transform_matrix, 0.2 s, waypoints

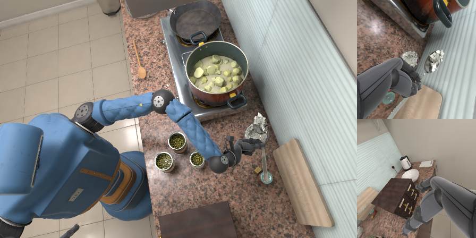R 385 -79 410, 38 71 -60, 77 -60 -22, 96, tips 17 -13 122, 29 106 124, 6 107 125, -18 107 121. L 695 526 200, 79 59 -14, 43 -39 82, 0, tips 18 -42 122, 24 -56 124, 6 -52 123, -14 -43 56. Camera 633 228 1096, -30 23 -93, 83 54 -13
right matrix: 0.516 0.769 0.378 0.385 0.374 -0.599 0.707 -0.079 0.770 -0.224 -0.597 0.410; gripper: 0.096; thumb: 0.017 -0.013 0.122; index: 0.029 0.106 0.124; middle: 0.006 0.107 0.125; ring: -0.018 0.107 0.121
left matrix: -0.432 0.428 0.794 0.695 0.708 -0.385 0.593 0.526 0.559 0.818 -0.136 0.200; gripper: 0.000; thumb: 0.018 -0.042 0.122; index: 0.024 -0.056 0.124; middle: 0.006 -0.052 0.123; ring: -0.014 -0.043 0.056

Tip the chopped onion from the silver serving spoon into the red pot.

right matrix: 0.516 0.768 0.379 0.385 0.373 -0.600 0.708 -0.079 0.771 -0.224 -0.596 0.410
left matrix: -0.433 0.428 0.793 0.684 0.707 -0.385 0.594 0.512 0.559 0.818 -0.136 0.233; thumb: 0.021 -0.070 0.107; index: 0.023 -0.039 0.116; middle: 0.006 -0.037 0.114; ring: -0.013 -0.043 0.056
